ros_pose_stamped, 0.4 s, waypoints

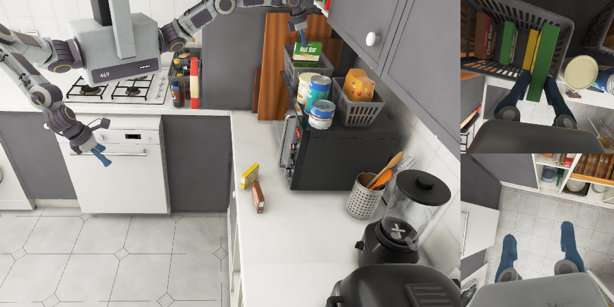R 395 -217 306, 8 48 -87, 99 -11 3, 72. L 357 666 520, 19 29 -94, 84 -54 0, 20. Base. Camera 1279 -379 957, -63 48 -61, 57 82 5
right_pose: {position: {x: 0.3948, y: -0.2172, z: 0.3058}, orientation: {x: -0.718, y: -0.649, z: -0.197, w: 0.155}}
right_gripper: {position: 0.0720}
left_pose: {position: {x: 0.3568, y: 0.6661, z: 0.5203}, orientation: {x: -0.863, y: -0.472, z: -0.157, w: 0.085}}
left_gripper: {position: 0.0201}
base: {forward: 0.0000, left: 0.0000, turn_left: 0.000}

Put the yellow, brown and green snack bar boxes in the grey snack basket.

right_pose: {position: {x: 0.3949, y: -0.2171, z: 0.3057}, orientation: {x: -0.718, y: -0.649, z: -0.196, w: 0.155}}
left_pose: {position: {x: 0.3609, y: 0.6801, z: 0.5203}, orientation: {x: -0.861, y: -0.474, z: -0.163, w: 0.088}}
left_gripper: {position: 0.0000}
base: {forward: 0.0001, left: 0.0000, turn_left: 0.000}
